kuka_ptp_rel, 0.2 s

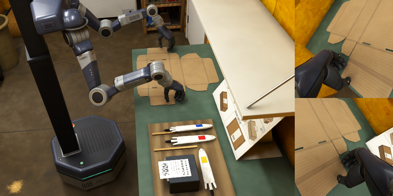R joints 75 39 -46 86 46 -87 -31, 448 -459 858, -12 -2 -99, 98 17 -13, 34, tips 15 24 124, 21 75 126, 4 70 125, -13 71 122, -28 72 109. L joints -15 51 -3 54 18 -79 -31, 611 -10 858, -8 10 -99, -64 75 13, 33, tips 15 -23 124, 21 -72 126, 3 -70 125, -12 -71 122, -27 -73 109. Torso joints 569. Base. Camera -29 -1470 1870, 24 70 -67, 93 -37 -5

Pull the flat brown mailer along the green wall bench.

R: PTP_REL {A1 2.59, A2 -2.68, A3 -0.55, A4 3.93, A5 -0.98, A6 -1.90, A7 -0.68}
R: GRIP(33.9)
R: SET_index({index_x 0.5, index_y -1.2, index_z -0.4})
L: PTP_REL {A1 0.43, A2 -3.95, A3 -0.08, A4 6.70, A5 -0.25, A6 -2.77, A7 0.94}
L: GRIP(32.6)
L: SET_middle({middle_x 1.1, middle_y 0.1, middle_z 0.0})
